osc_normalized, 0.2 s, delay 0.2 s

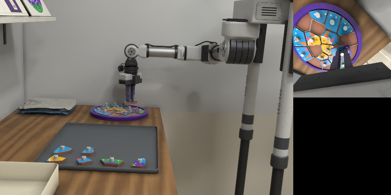R 596 -415 809, 0 1 -100, -72 -70 -1, 12. Base. Camera 730 1363 1184, -12 -97 -20, -99 11 4

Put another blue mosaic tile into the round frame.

[-0.006, -0.041, -0.006, 0.006, 0.000, 0.000, 0.99, 0.000, 0.000, 0.000]
